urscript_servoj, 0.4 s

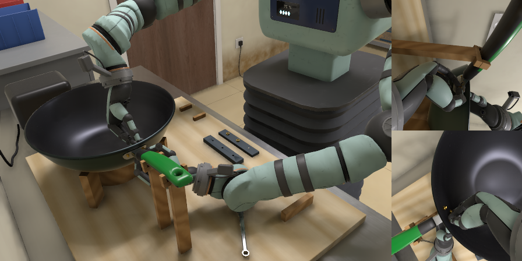R joints 72 36 -56 76 107 -83 153, 577 -18 1018, 1 88 -47, 26 -45 -85, 0, tips 11 39 103, 18 41 105, 3 40 104. L joints 49 28 -66 68 -113 -41 -28, 577 -1 1003, 15 -73 67, -86 23 44, 0, tips 15 -29 90, 17 -45 92, 6 -37 56. Torso joints 300. Base. Camera 832 484 1397, -52 -65 -56, -75 66 -7
servoj([1.2548, 0.6311, -0.9755, 1.3253, 1.8720, -1.4478, 2.6635]) # right
rq_move(255) # right
set_thumb([0.011, 0.039, 0.103]) # right
set_index([0.018, 0.041, 0.105]) # right
set_middle([0.003, 0.040, 0.104]) # right
servoj([0.8481, 0.4901, -1.1602, 1.1873, -1.9699, -0.7168, -0.4911]) # left
rq_move(255) # left
set_thumb([0.015, -0.029, 0.090]) # left
set_index([0.017, -0.045, 0.092]) # left
set_middle([0.006, -0.037, 0.056]) # left
set_torso([0.300])
set_base([0.000, 0.000, 0.0000])

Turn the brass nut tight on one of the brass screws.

servoj([1.2549, 0.6262, -0.9774, 1.3206, 1.8686, -1.4458, 2.6631]) # right
set_thumb([0.014, 0.051, 0.098]) # right
set_index([0.016, 0.032, 0.101]) # right
set_middle([0.004, 0.038, 0.103]) # right
servoj([0.9018, 0.5915, -1.2235, 1.3297, -1.9079, -0.5228, -0.3156]) # left
rq_move(235) # left
set_thumb([0.015, -0.025, 0.090]) # left
set_index([0.015, -0.050, 0.091]) # left
set_base([0.000, 0.000, 0.0001])
